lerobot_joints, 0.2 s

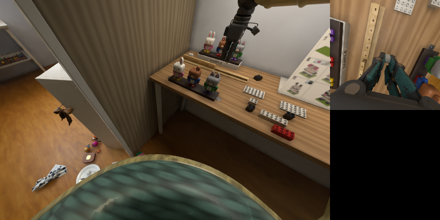R joints 134 29 52 88 -52 -81 -23, 791 -143 889, 0 -1 -100, -92 40 -1, 11. Torso joints 315. Base. Head 15 50. Camera 125 19 1159, 62 17 -77, 26 -97 0
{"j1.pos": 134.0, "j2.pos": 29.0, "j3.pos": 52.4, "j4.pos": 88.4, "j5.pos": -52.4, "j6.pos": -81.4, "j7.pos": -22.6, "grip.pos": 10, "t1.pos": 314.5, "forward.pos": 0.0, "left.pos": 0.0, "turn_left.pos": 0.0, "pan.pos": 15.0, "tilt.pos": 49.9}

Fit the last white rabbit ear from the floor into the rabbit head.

{"j1.pos": 135.3, "j2.pos": 25.3, "j3.pos": 54.5, "j4.pos": 88.3, "j5.pos": -49.6, "j6.pos": -82.0, "j7.pos": -19.2, "grip.pos": 0, "t1.pos": 313.3, "forward.pos": 0.0, "left.pos": 0.0, "turn_left.pos": 0.0, "pan.pos": 15.1, "tilt.pos": 49.9}
